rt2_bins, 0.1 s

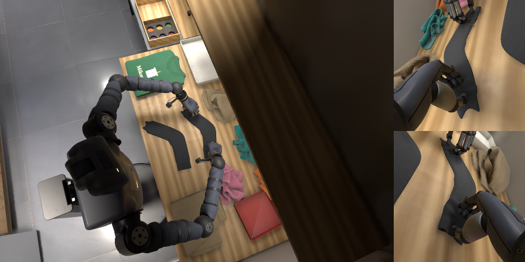R 546 37 775, 0 0 -100, 39 92 0, 31, tips 16 26 123, 21 71 125, 4 74 125, -12 70 122, -28 73 109. L 520 318 775, 1 0 -100, -56 83 -1, 27, tips 16 -29 122, 21 -70 125, 4 -73 124, -12 -71 122, -28 -73 109. Base. Camera 258 -191 2136, 18 27 -95, 92 -38 7

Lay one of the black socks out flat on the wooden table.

0 128 128 128 128 128 128 255 129 134 124 128 124 126 128 125 127 128 128 128 128 127 128 128 128 128 128 128 128 255 128 128 128 129 129 128 128 129 128 128 129 128 128 129 128 128 128 128
